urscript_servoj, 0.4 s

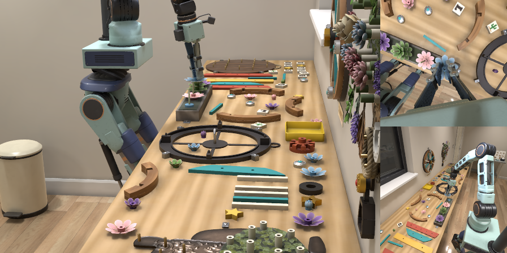R joints 65 27 19 110 3 44 -90, 366 -315 954, 15 12 -98, 63 -78 0, 14. Torso joints 373. Base. Camera 678 -2303 1368, -16 94 -29, 99 16 -3
servoj([1.1395, 0.4745, 0.3308, 1.9181, 0.0599, 0.7657, -1.5628])
rq_move(229)
set_torso([0.373])
set_base([0.000, 0.000, 0.0000])

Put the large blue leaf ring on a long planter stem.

servoj([1.1920, 0.4967, 0.3212, 1.9282, 0.0603, 0.7448, -1.6270])
rq_move(235)
set_base([0.000, 0.000, -0.0001])
